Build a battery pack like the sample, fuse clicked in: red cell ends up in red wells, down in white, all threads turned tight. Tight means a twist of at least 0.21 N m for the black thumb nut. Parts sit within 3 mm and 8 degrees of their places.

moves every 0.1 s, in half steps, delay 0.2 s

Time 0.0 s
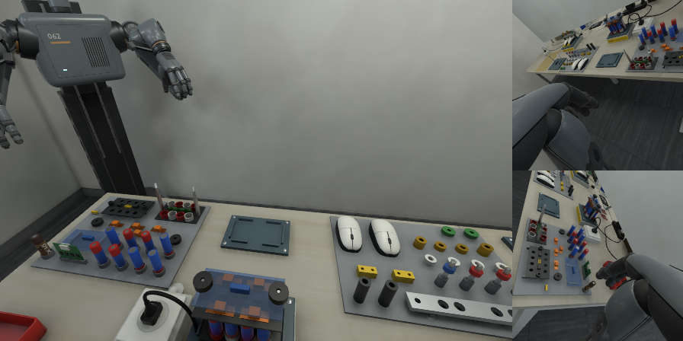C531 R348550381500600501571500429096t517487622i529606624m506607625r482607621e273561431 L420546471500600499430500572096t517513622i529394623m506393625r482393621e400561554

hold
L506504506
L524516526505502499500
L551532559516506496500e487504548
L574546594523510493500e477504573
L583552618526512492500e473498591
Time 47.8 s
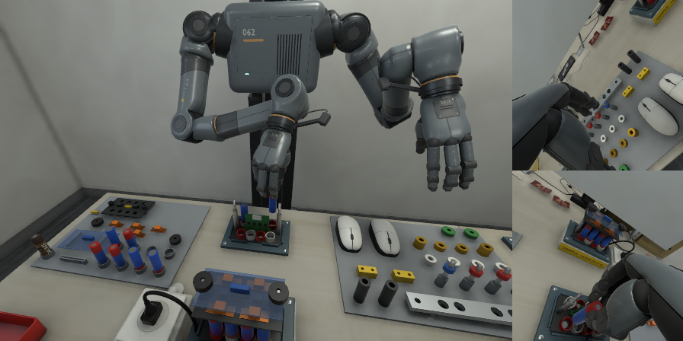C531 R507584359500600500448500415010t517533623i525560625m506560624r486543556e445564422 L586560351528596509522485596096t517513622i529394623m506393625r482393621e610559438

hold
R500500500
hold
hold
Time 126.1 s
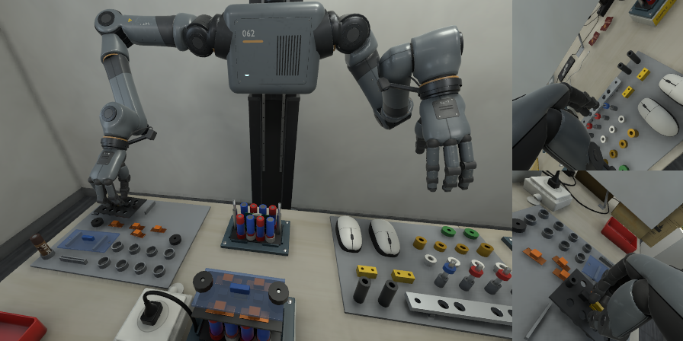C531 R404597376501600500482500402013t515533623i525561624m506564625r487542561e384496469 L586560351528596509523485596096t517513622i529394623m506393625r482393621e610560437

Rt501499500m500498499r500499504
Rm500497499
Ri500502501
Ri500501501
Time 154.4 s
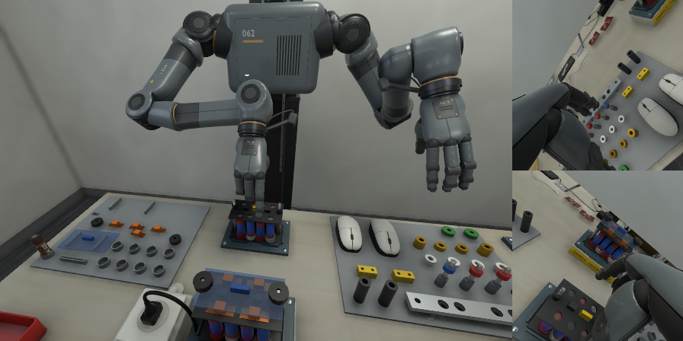C531 R497582355502600501484501401070t517488622i529605624m506544576r487540567e417548416 L586560351528596509523485596096t517513622i529394623m506393625r482393621e610560437

R464476502499476502500t500511502i498485501
R432486504500462500500t500514501i499488500
R404508505500452500500t500514501i499489500
R388524507500446500500t500511500i499489500e399414591
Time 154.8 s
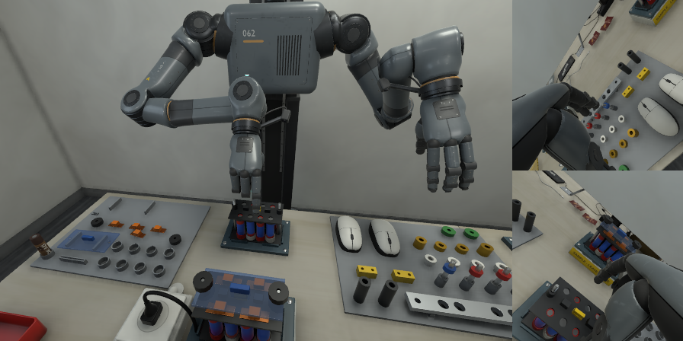C531 R492579355502600500498500400056t517495623i528592625m506544575r487540567e407542421 L586560351527596509523485596096t517513622i529394623m506393625r482393621e610560437

R384530507502442501500t500511500i499488500
R384532507502440501500t500511500i499488500
R384532507500440500500t500510500i499488500
R392528505500446500500t500508500i499488500
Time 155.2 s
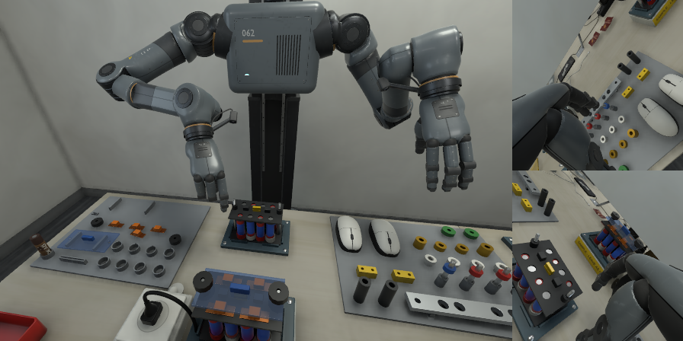C531 R468585357501600502538501408035t517510624i526578625m506544575r487540567e388522439 L585560351528596509523485596096t517513622i529394623m506393625r482393621e610560437

R405524503500454500500t500507500i500494500
R414526504500458500500t500509500i500494500
R420532505500460500500t500510500
R431536505500462500500t500502499i499493499
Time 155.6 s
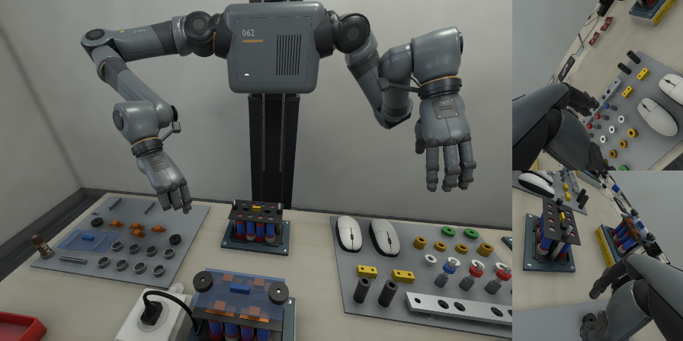C531 R445591358500600501570500429019t517520624i525566625m506544575r487540567e384505443 L586560351528596509523485596096t517513622i529394623m506393625r482393621e610560437

R456538504500468500500t500502500i500499500
R477534503500478500500t500501500i500499500
R492520502t500506499i500497499m500500499r500500499
Rt500503500i500501500m500501500r500500501
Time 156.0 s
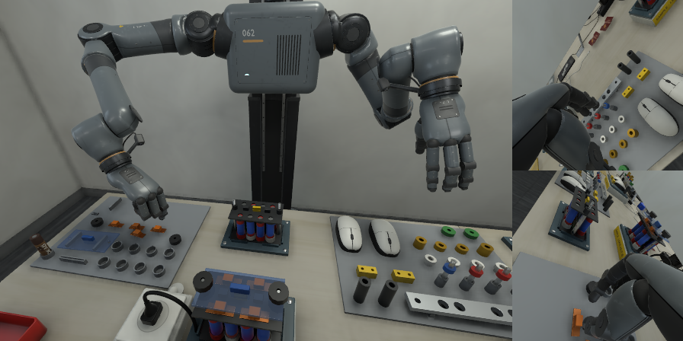C531 R432599358501600500586500449011t517526624i525562625m506544575r487540567e385508441 L586560351528596509523485596096t517513622i529394623m506393625r482393621e610560437

Rt500502500r500500501
Rm500500501r500500501
R500504500
R501516498503500499500
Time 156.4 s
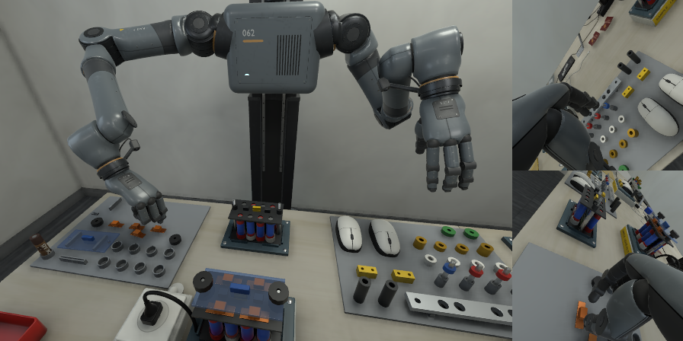C531 R432600358500600500587500451008t517529624i525562625m506544575r487540567e385508441 L586560351528596509523485596096t517513622i529394623m506393625r482393621e610560437

R500528500
R500530500
R500526500
hold
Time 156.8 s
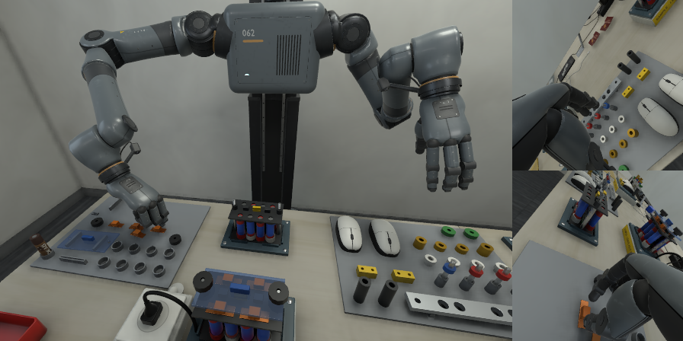C531 R432604358501600502587500451008t517529624i525563625m506544575r487540567e386512440 L586560351528596509523485596096t517513622i529394623m506393625r482393621e610560437

R500504500
hold
Ri500501500
Rt500501500i500497500
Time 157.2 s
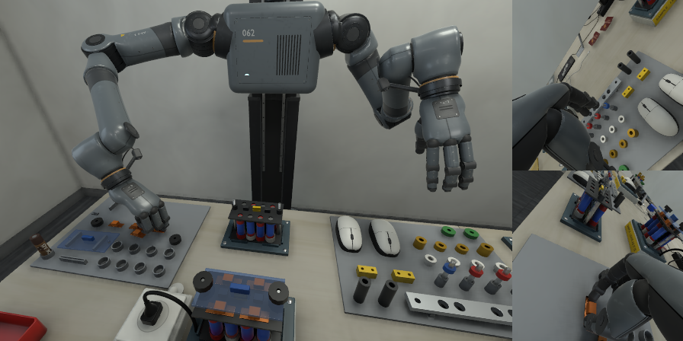C531 R432607358501600501587500451008t517529624i525563625m506544575r487540567e386513439 L586560351528596509523485596096t517513622i529394623m506393625r482393621e610559437

Ri500495500
hold
R499502502i499495500
Rt500505499i500497499m500500499r500500499
Rt501507498i500495498m500500497r500500497
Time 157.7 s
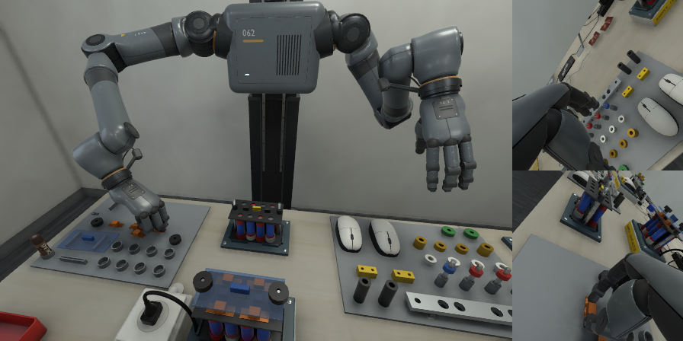C531 R432607358501600501587500451006t517529624i525559625m506544575r487540567e386513439 L586560351527596509523485596096t517513622i529394623m506393625r482393621e610560437

hold
Rt501507499i500494498m500500497r500500497
Rm500500497r500500497
Rm500500497r500500497
Rm500500497r500500497
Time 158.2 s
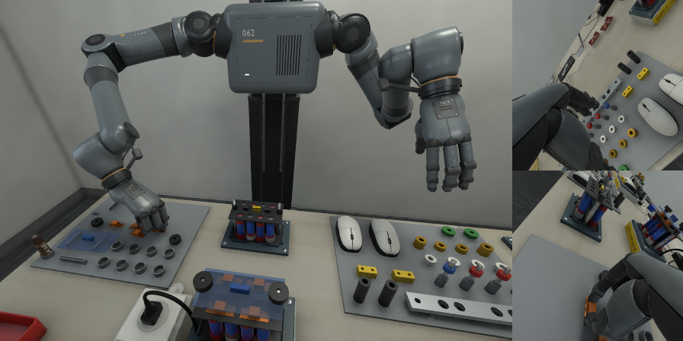C531 R432607358501600501587500451004t517531623i525559625m506544572r487540564e386512439 L586560351528596509523485596096t517513622i529394623m506393625r482393621e610560437

R500496500
R500476500m500500497r500501498
R505452499
R523436497
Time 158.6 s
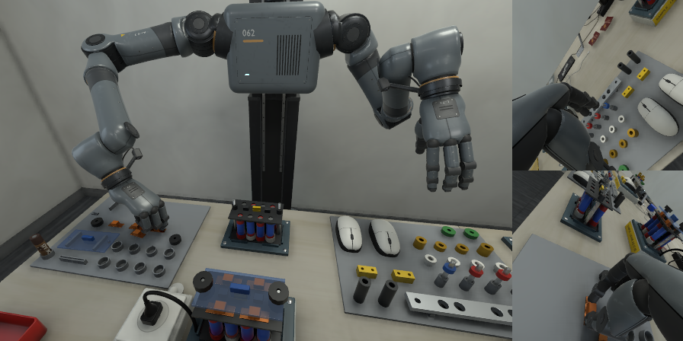C531 R432606358501600502587500451003t517532624i525559625m506544569r487540561e386511440 L586560351528596509523485596096t517513622i529394623m506393625r482393621e610560437

R545432492e498468496
R567446489e502482485
R585464486e506502475
R594478487e509512466
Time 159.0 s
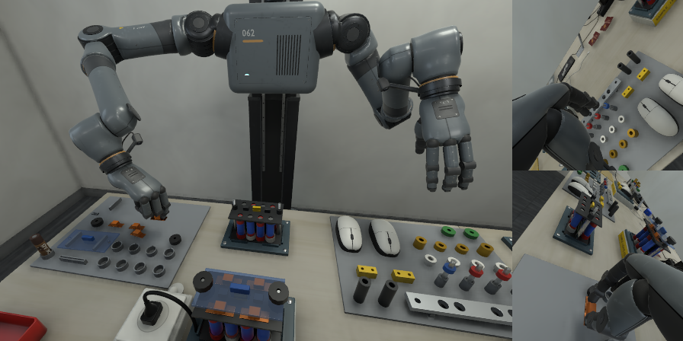C531 R438593357500600501587500451003t516532624i525559625m506544567r487541559e385505439 L586560351528596509523485596096t517513622i529394623m506393625r482393621e610559437

R595484485e513520459
R595484485e517526456
R596486488e521536457
R595486485498502499500e525536454
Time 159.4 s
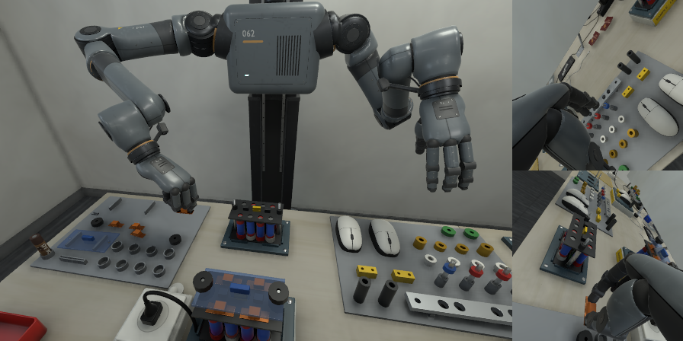C531 R459588354500600502587501451003t516532624i525559625m506544567r487541559e388510430 L586560351528596509523485596096t517513622i529394623m506393625r482393621e610560437

R594486487
R594486487
R594488487
R588490485500502500500
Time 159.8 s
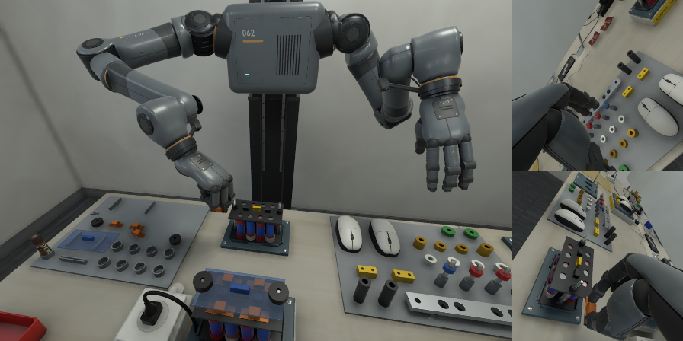C531 R480584352501600501587500450003t516532624i525559625m506544567r487541559e395518420 L586560351528596509523485596096t517513622i529394623m506393625r482393621e610560437

R577494488
R554506493
R533518496
R514514499
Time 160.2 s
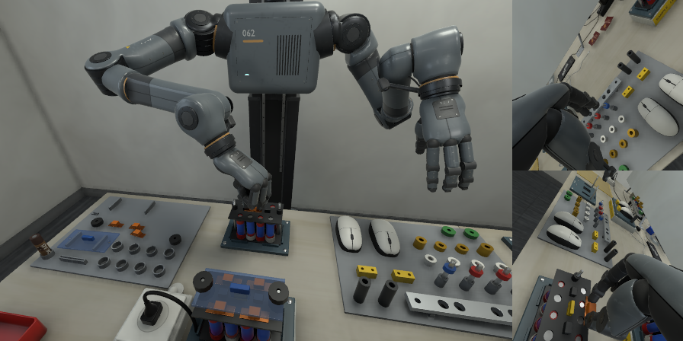C531 R498583349500600502586501450003t516532624i525559625m506544567r487541559e404524410 L586560351528596509523485596096t517513622i529394623m506393625r482393621e610560437

hold
hold
hold
hold
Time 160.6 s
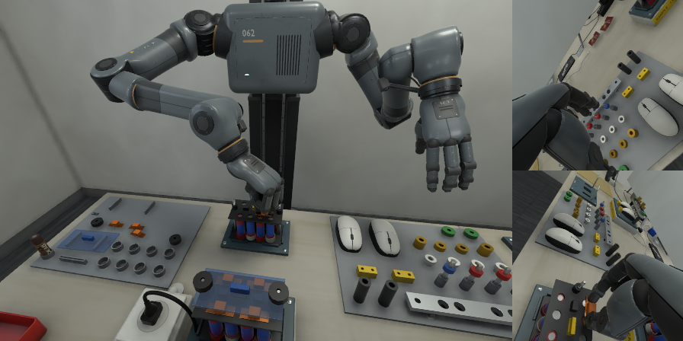C531 R501585349501600502586500450003t516532624i525559625m506544567r487541559e406525409 L586560351528596509523485596096t517513622i529394623m506393625r482393621e610560437

R498502499
R499506497
R501510498
R500510500
R500512500
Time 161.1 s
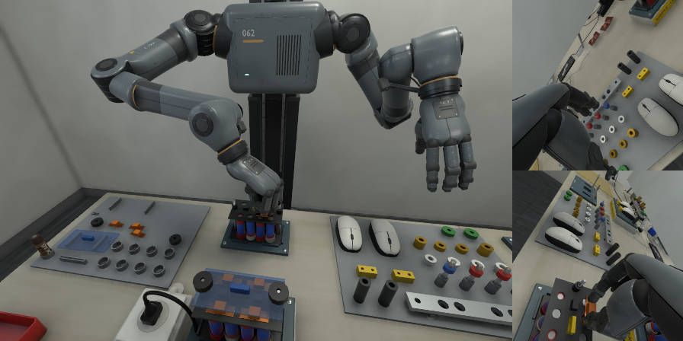C531 R501586349501600502586500450003t516532624i525559625m506544567r487541559e406526409 L586560351528596509523485596096t517513622i529394623m506393625r482393621e610560437

R500510500
R500500500
hold
R500500500
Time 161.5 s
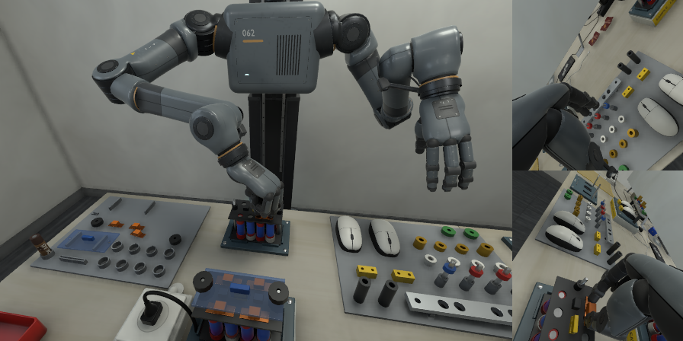C531 R501587349501600502586500450003t516532624i525559625m506544567r487541559e406527409 L586560351528596509523485596096t517513622i529394623m506393625r482393621e610560437

hold
hold
hold
R500496500
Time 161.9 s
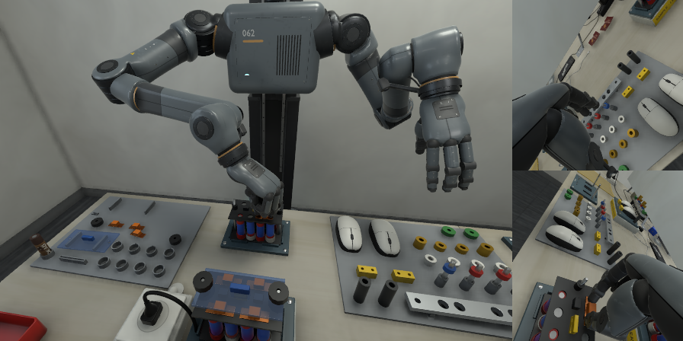C531 R501587349501600502586500450003t516532624i525559625m506544567r487541559e406527410 L586560351528596509523485596096t517513622i529394623m506393625r482393621e610560437

R500492500
R500492500
hold
hold
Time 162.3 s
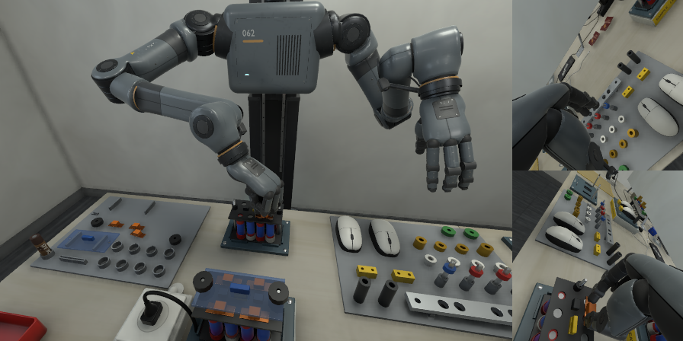C531 R501586349501600502586500450003t516532624i525559625m506544567r487541559e406526409 L586560351528596509523485596096t517513622i529394623m506393625r482393621e610560437

hold
R501500498501500498500t502507498r500501499
R501502498503502499500
R503504499
R502508501
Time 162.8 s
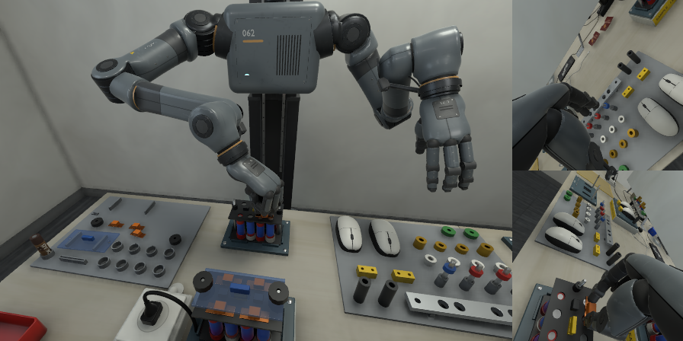C531 R501586348501600503586500449003t517532624i525559625m506544567r487542559e406526409 L586560351528596509523485596096t517513622i529394623m506393625r482393621e610560437

R500510500
R500508500
hold
hold
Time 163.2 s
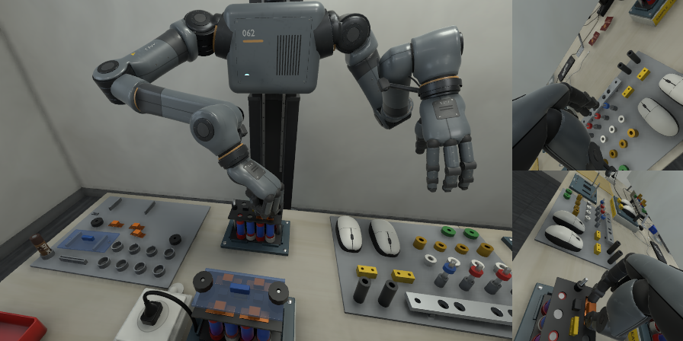C531 R501588348501600503586501449003t517532624i525559625m506544567r487542559e407527409 L586560351528596509523485596096t517513622i529394623m506393625r482393621e610560437

Rt502505499i500495499
Rt501502499i500498499
Rt500499500i500501500
hold
Rt500498500i500502500
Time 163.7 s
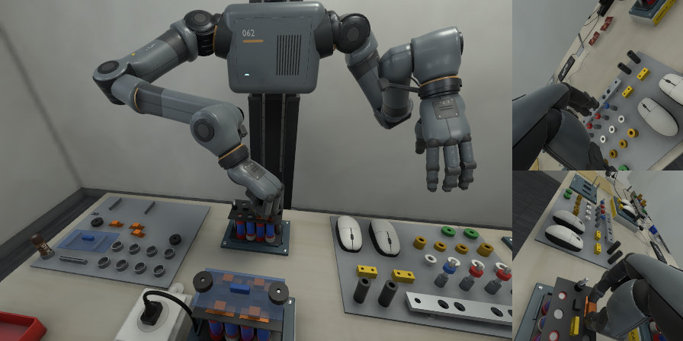C531 R501588348501600503586501449005t517531624i525560625m506544567r487542559e407527409 L586560351528596509523485596096t517513622i529394623m506393625r482393621e610560437

Rt500498500i500502500
Ri500502500
Rt500498500i500502500
Ri500502500
Ri500502500
R500498500t500501500
R497482501i500502501
R490462501m500500501r500500501
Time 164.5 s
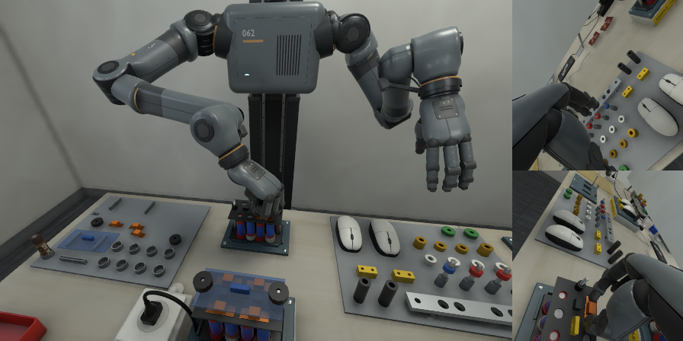C531 R501588348501600503586501449009t517528624i525563625m506544567r487542559e407527409 L586560351528596509523485596096t517513622i529394623m506393625r482393621e610560437

R458466503500502500500m500500504r500499504
R423488507500504500500i500499500m500500506r500499505
R403510509500504500500m500500506r500499505
R399520509500504500500m500500504r500499504
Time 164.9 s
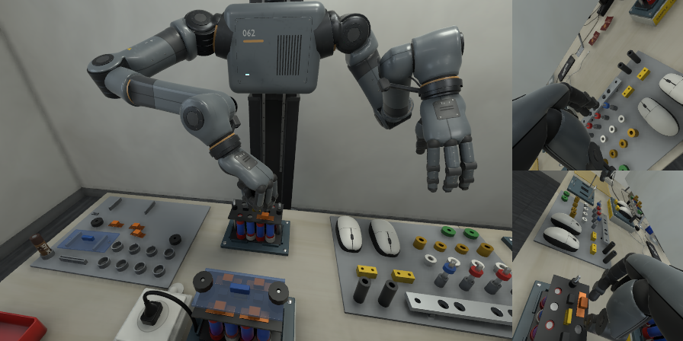C531 R492583349501600503585501448009t517529624i525564625m506544570r487541562e400522414 L586561351527596509523485596096t517513622i529394623m506393625r482393621e610560437

R401526510500506500500r500499503
R402526511m500500501
R401526510500504500500m500500501e471466548
R401526510500506500500e476466544
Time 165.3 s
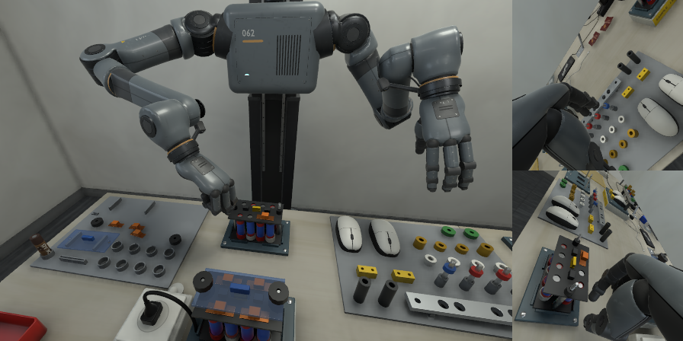C531 R470588351501600502583500445008t517529624i525563625m506544574r487540566e391516426 L586560351527596509523485596096t517513622i529394623m506393625r482393621e610560437

R401526510500506500500
R399526509500504500500
R402524508499504502500
R401524510501506503500
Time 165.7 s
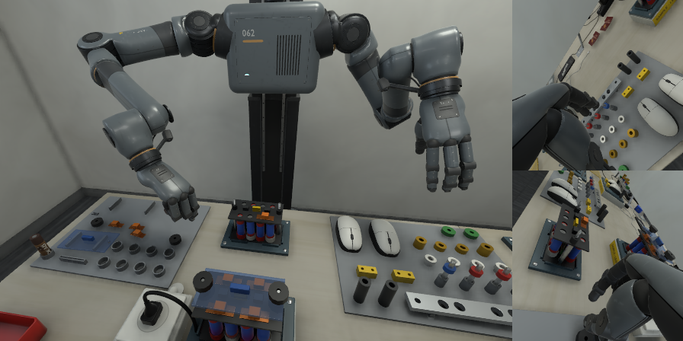C531 R448594353502600501581499442008t517529624i525563625m506544575r487540566e387510436 L586560351527596509523485596096t517513622i529394623m506393625r482393621e610560437

R405524510502506501500
R411522507500504500500
R426518507
R445514506500502500500
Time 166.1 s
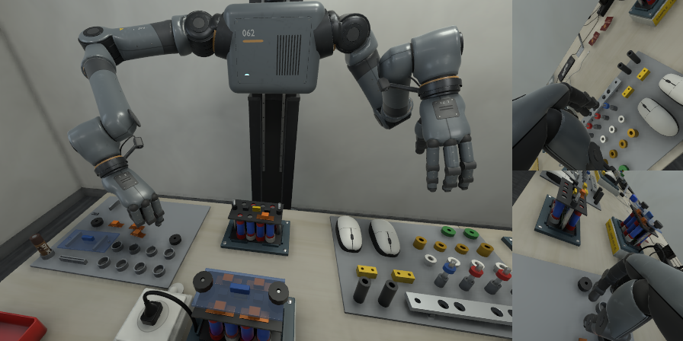C531 R428599354501600501579500438008t517529624i525563625m506544575r487540566e385508441 L586560351527596509523485596096t517513622i529394623m506393625r482393621e610560437

R470508503
R490502501
hold
hold
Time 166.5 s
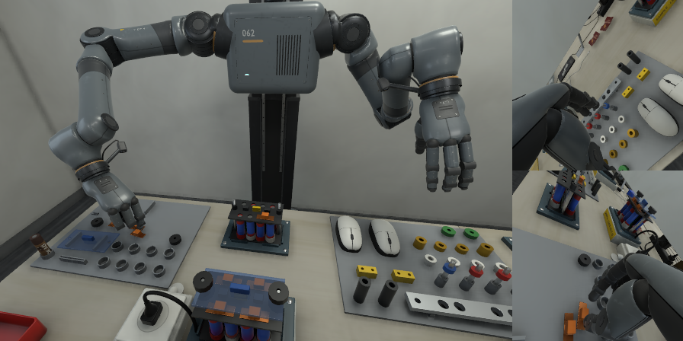C531 R420601355501600501578500437008t517529624i525563625m506544575r487540566e385508443 L586560351528596509523485596096t517513622i529394623m506393625r482393621e610560437

R500514500501500503500
R500528500
R503530499499500502500
R501524498e502508492
R500514500
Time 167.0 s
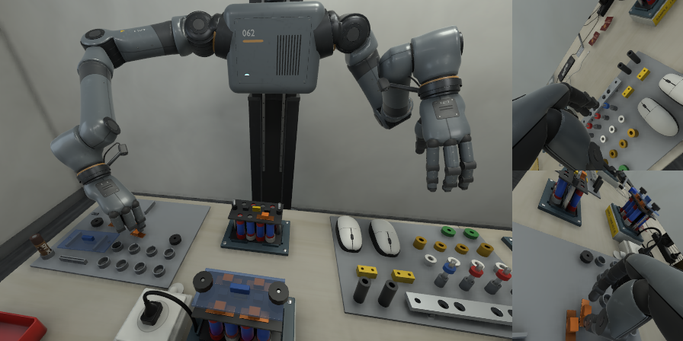C531 R420605355500600501578501438008t517529624i525563625m506544575r487540566e385511442 L586560351528596509523485596096t517513622i529394623m506393625r482393621e610560437

hold
Rt500501500i500501500
hold
Rt500503500i500496500
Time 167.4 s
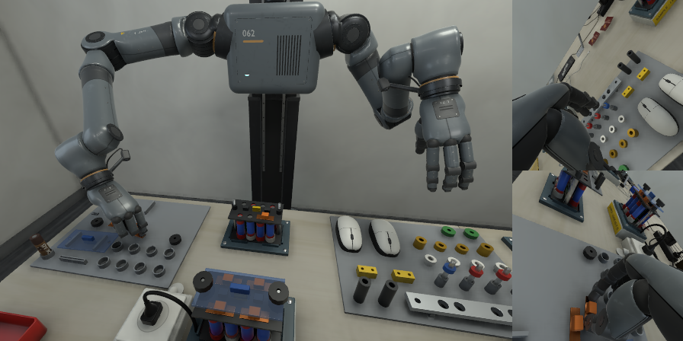C531 R420607355500600501578501437008t517529624i525563625m506544575r487540566e385511441 L586560351528596509523485596096t517513622i529394623m506393625r482393621e610560437

Rt500501500i499495500
Ri499494500
R499504502t501502499i500497499
Rt501507499i500495498m500500499
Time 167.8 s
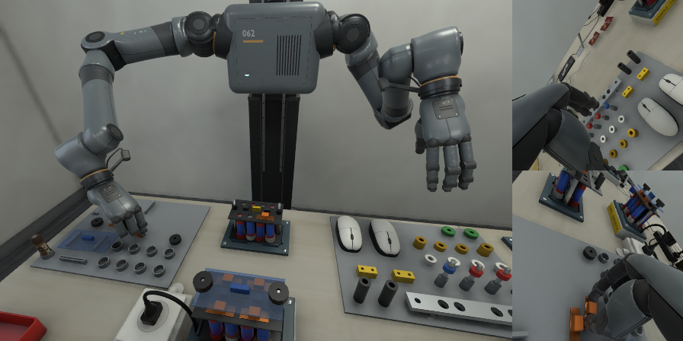C531 R420607355500600501578500437007t516529624i525560626m506544575r487540566e385511441 L586560351528596509523485596096t517513622i529394623m506393625r482393621e610560437

Rt501508498i500494497m500500497r500500497
hold
Rm500500497r500500497
Rt501505499m500500497r500500497
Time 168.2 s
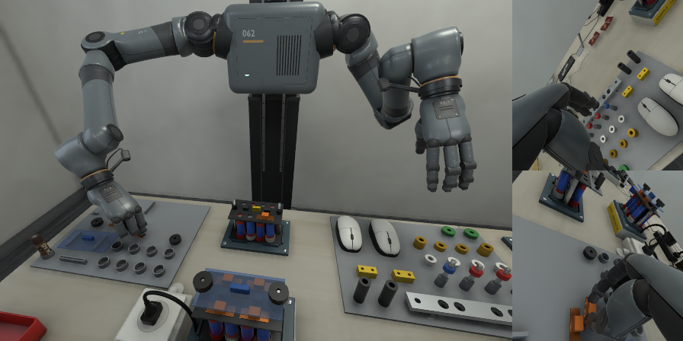C531 R420607355500600501578500438004t517531623i525559625m506544573r487540565e385511441 L586560351528596509523485596096t517513622i529394623m506393625r482393621e610560437

Rm500500497r500500497
Rm500500497
R502498501m500500497r500501498
R507478500
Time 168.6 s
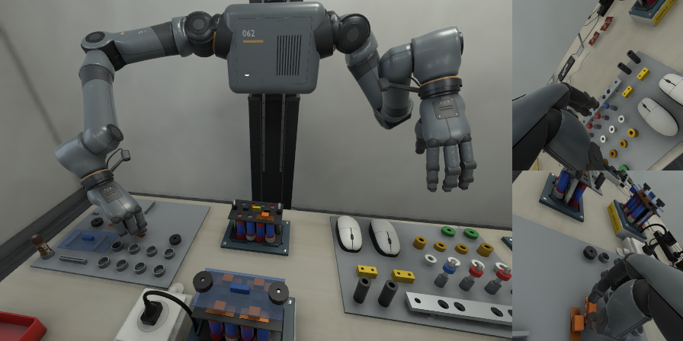C531 R420607355500600501578501437004t517531623i525559624m506544569r487540561e385511441 L586560351528596509523485596096t517513622i529394623m506393625r482393621e610560437

R520456498500498500500
R549446497500496500500
R576448494500494500500
R591460492500492500500
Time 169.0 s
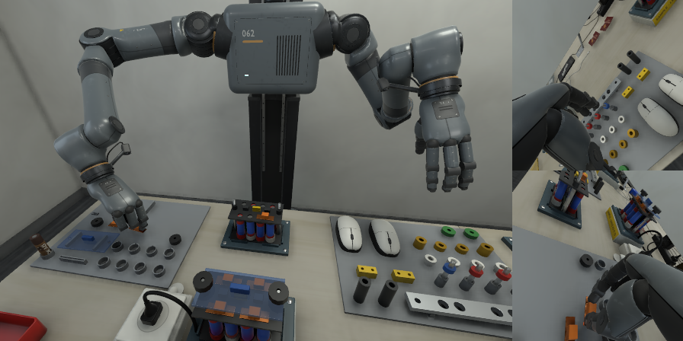C531 R425599355500600501579501439004t517531623i525559624m506544567r487541560e385507442 L585560351528596509523485596096t517513622i529394623m506393625r482393621e610560437

R600470493500492500500
R603476492501492498500
R603476492501492498500e512514461
R603476492500492500500
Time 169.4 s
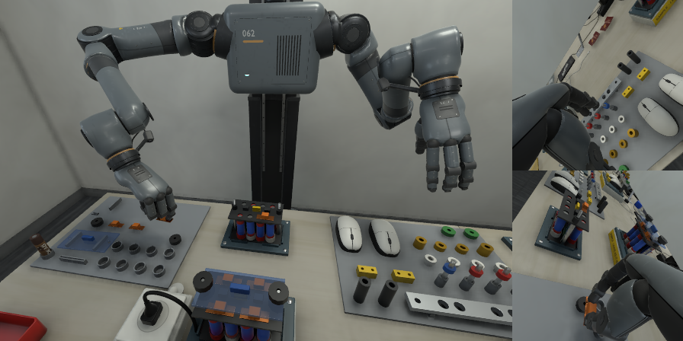C531 R446592353500600501583501443004t517531623i525559624m506544567r487541560e386509437 L586560351528596509523485596096t517513622i529394623m506393625r482393621e610560437

R603476492498492499500
R602478494498494499500
R602476494500494500500
R596478492500492500500
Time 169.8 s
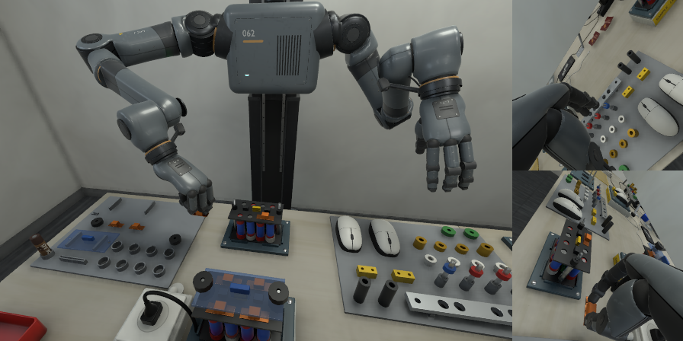C531 R469587352500600501586500448004t517531623i525559624m506544567r487541560e390514427 L586560351528596509523485596096t517513622i529394623m506393625r482393621e610560437

R589484493
R566500495500496500500
R542514497500496500500
R519512500
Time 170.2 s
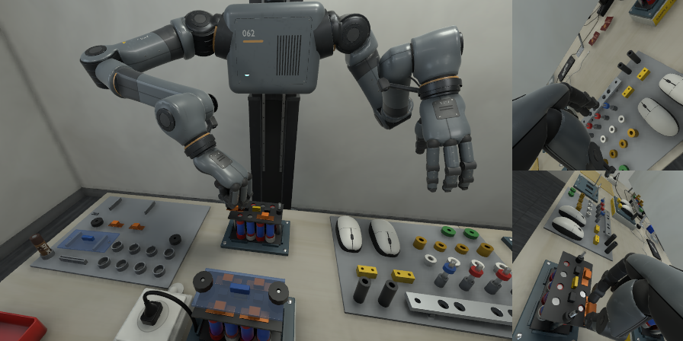C531 R488584351499600501588501452004t517531623i525559624m506544567r487541560e398520416 L586560351528596509523485596096t517513622i529394623m506393625r482393621e610560437

R504504500
hold
hold
hold
R497504501501504498500
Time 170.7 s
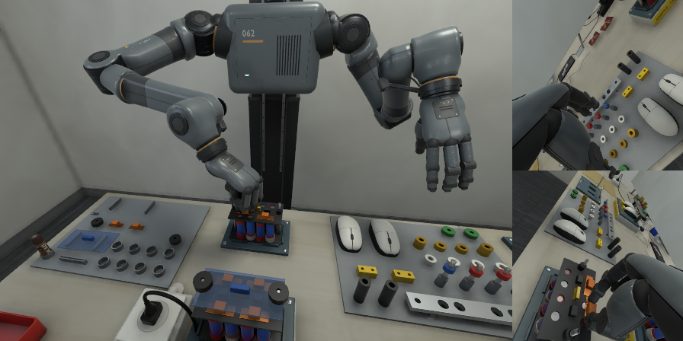C531 R490585351500600501588501453004t517531623i525559624m506544567r487541560e399522415 L586560351528596509523485596096t517513622i529394623m506393625r482393621e610560437

R497508501502506497500
R497510501501504498500
R500510500
R500512500
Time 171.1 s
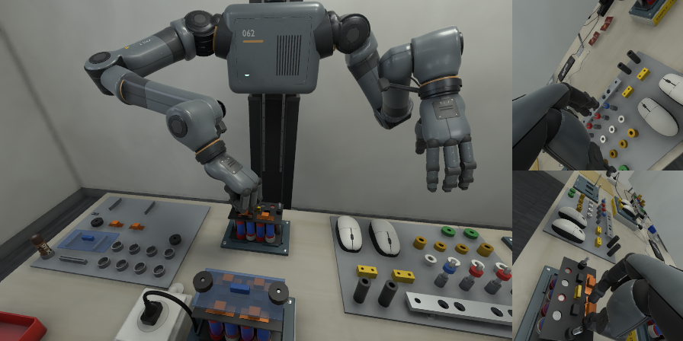C531 R490587351501600502587500450004t517531623i525559624m506544567r487541560e399523416 L586560351528596509523485596096t517513622i529394623m506393625r482393621e610560437

R500508500
hold
R500500500
hold
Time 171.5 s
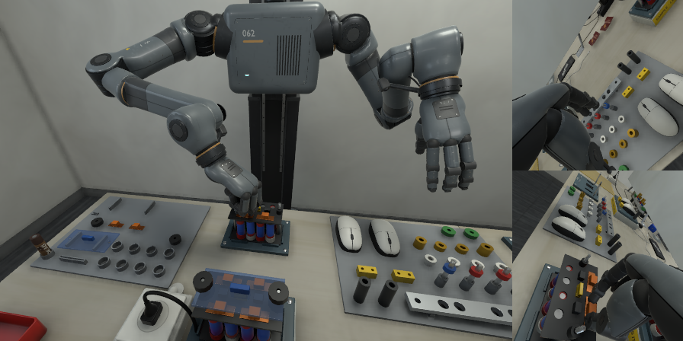C531 R490588351501600502587500450004t517531623i525559624m506544567r487541560e399523416 L586560351528596509523485596096t517513622i529394623m506393625r482393621e610560437

Rt501506499i500495499m500501499r500501499
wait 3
Rt501504499i500496499
R499500502t500501500i500499500
Rt500499500i500501500
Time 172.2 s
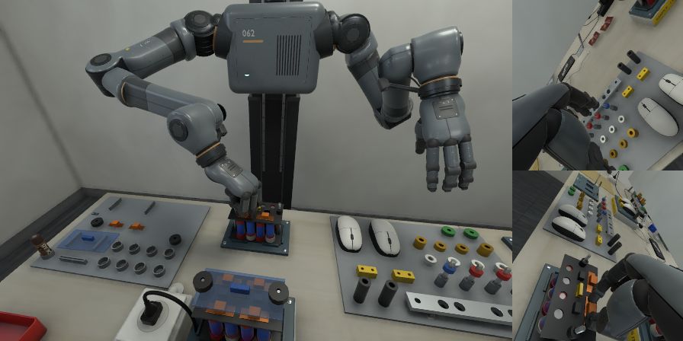C531 R490588351501600502587500451004t517532624i525559625m506545566r487542559e399523416 L586560351528596509523485596096t517513622i529394623m506393625r482393621e610560437

Rt500498500i500501500
Rt500498500i500502500
Rt500498500i500502500
hold
Rt500499500i500502500
